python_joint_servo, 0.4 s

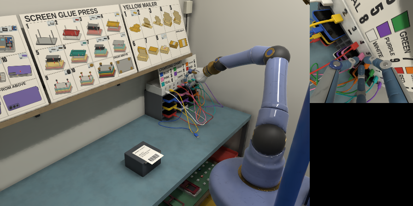R joints 74 44 50 88 7 19 7, 638 -342 198, 79 1 -62, 32 -86 40, 15, tips 0 -15 147, 14 8 147, -14 8 147. Torso joints 461. Base. Camera -129 827 759, 59 -67 -45, -75 -66 0
arm.servo_j([1.299, 0.776, 0.872, 1.539, 0.129, 0.337, 0.118])
arm.gripper.move(0.015)
arm.move_thumb(0.000, -0.015, 0.147)
arm.move_index(0.014, 0.008, 0.147)
arm.move_middle(-0.014, 0.008, 0.147)
torso.move(0.461)
base.move(0.000, 0.000, 0.000)

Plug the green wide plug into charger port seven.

arm.servo_j([1.282, 0.800, 0.861, 1.541, 0.125, 0.312, 0.113])
arm.gripper.move(0.002)
arm.move_thumb(0.000, -0.010, 0.145)
arm.move_index(0.007, 0.004, 0.144)
arm.move_middle(-0.005, 0.003, 0.144)
